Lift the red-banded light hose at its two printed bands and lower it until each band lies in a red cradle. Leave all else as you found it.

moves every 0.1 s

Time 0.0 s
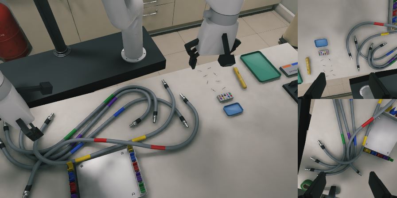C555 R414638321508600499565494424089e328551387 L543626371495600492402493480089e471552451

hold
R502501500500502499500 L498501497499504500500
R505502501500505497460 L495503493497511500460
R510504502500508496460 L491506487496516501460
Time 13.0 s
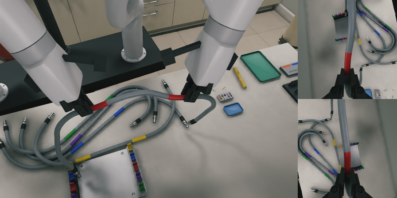C555 R460608318535593484513479403012e345554377 L523609328473593476482519596012e491554438

hold
hold
hold
hold
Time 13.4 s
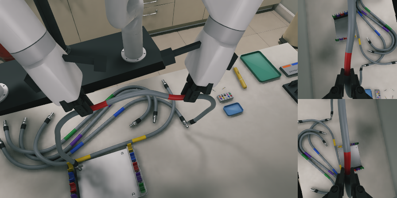C555 R460608318535593484513479403012e345554377 L523609328473593476482519596012e491554438

hold
hold
hold
R500498500 L499498499
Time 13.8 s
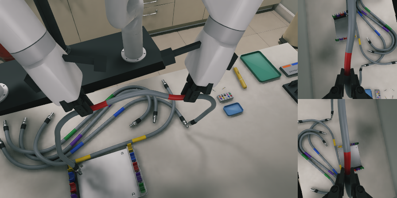C555 R460608318534593484513479403012e345554377 L523609328473593476482519596012e491554438

R496489497 L495489496
R490479491 L489479491
R478474480499499500500 L477475481
R468480471500498501500 L467479473500499499500
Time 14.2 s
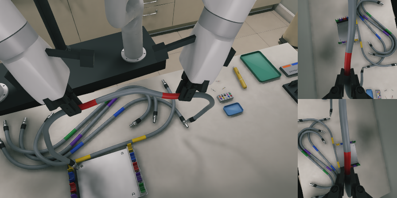C555 R454600313535592484514478404012e343554378 L517601323473593476481520596012e492555436

R463493464500497502500 L460492469500498499500
R462506462500496502500 L459504469499497499500
R466523465499495502500 L463521472498497499500
R469534467499495502500 L468533476498497499500
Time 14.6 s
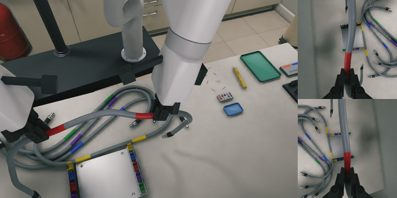C555 R440605297533593485520477405012e340553377 L502605311476594474478520595012e493557431

R477543474499495503500 L473542482498496498500
R483550479499495503500 L479549488498496498500
R490554485498494503500 L486552494498496498500
R494555488498495503500 L491554497498496499500
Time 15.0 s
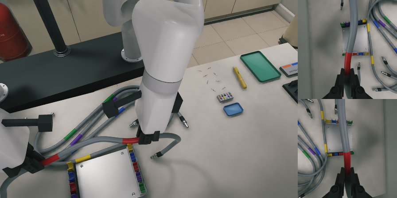C555 R434622289531594486528477407012e341554373 L495622306479594472474522594012e492557428

R497555492498495502500 L494555499498497499500
R498556495499495502500 L496556502499497499500
R500557497499496502500 L498557503499497499500
R501555499499498501500 L499555503499498499500e511508489
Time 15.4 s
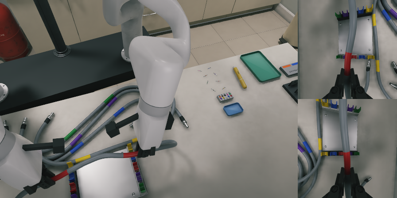C555 R433647286529595487535477409012e346557368 L494647306482594470470524593012e494559426

R501549501499499500500e516508489 L501550503
R501542501 L501543502
R501531501 L501533502
R501523501 L500525502
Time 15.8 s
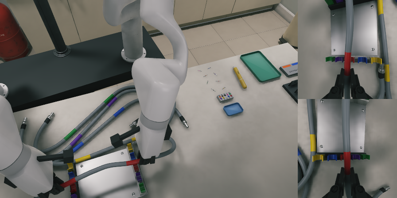C555 R433663286529595486535476409012e352560363 L494663307482594470470524592012e498563421

R501512502 L501513501
hold
hold
hold
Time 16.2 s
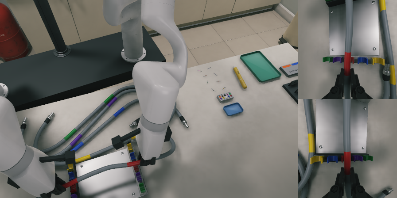C555 R433665286529595486535476409012e353561363 L494665307482594470470524592012e499564419

R500508499 L500508501
R500515499 L500515501500499500500
R500520499 L500520501
R500515499 L500515500
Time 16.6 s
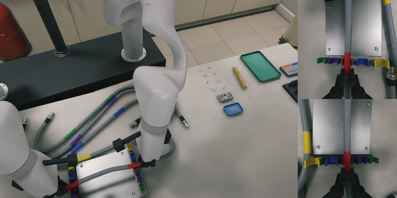C555 R433670286529595486535476409012e354563361 L494670307482594470470524592012e500565418

R500512499 L500512500
R499509500 L500508501
R500504500 L500504500
hold
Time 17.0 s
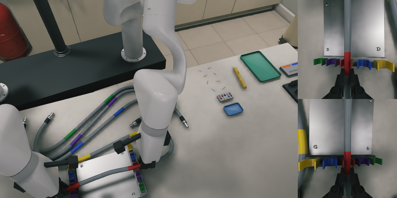C555 R433673286530594486535476410012e355564359 L494673307482593469470525592012e501566416

R500503501
hold
hold
R500500500500500500500 L500500500500500500500
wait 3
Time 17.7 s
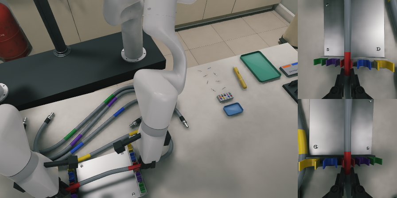C555 R433673286530594486535476410012e355564359 L494673307482593469470525592012e501566416

R500500500500500500527 L500500500500500500527
hold
hold
hold
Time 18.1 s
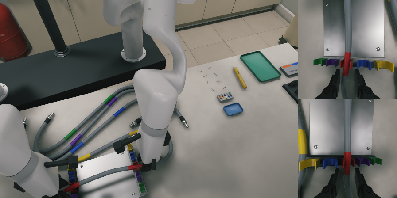C555 R433673286530594486535476410040e355564359 L494673307482593469470525592039e501566416

R500499500 L501499500
R497491502500500501500 L503491504
R493480504 L505480508
R489465506 L507465512500500500500
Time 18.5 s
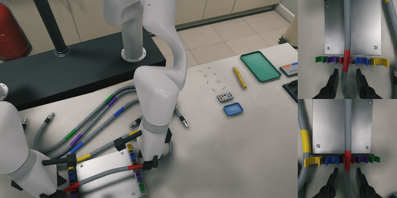C555 R432671286529595486535476410040e353562361 L495671308482593469469525592040e500564419

R486457507 L508456515
R486457507 L509458515
R489467505 L506468511
R493483503 L503483506
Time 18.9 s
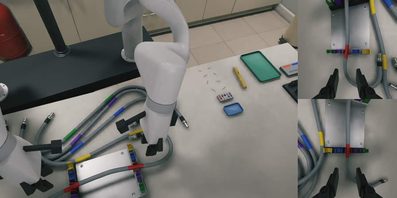C555 R427654289529595486535475410040e345556370 L498654314482593469470525592040e494558430

R498492501
L500500500
hold
hold
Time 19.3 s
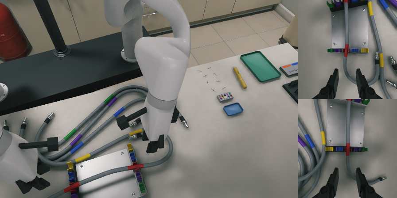C555 R426652289529595486535476410040e344556370 L498652315482593469470525592040e494557430

hold
hold
hold
hold
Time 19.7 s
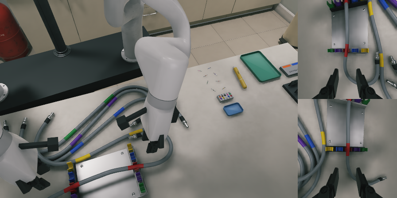C555 R426652289529595486535476410040e344556370 L498652315482593469470525592040e494557430

hold
hold
hold
hold
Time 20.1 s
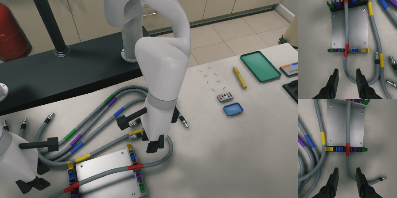C555 R426652289529595486535476410040e344556370 L498652315482593469470525592040e494557430

done
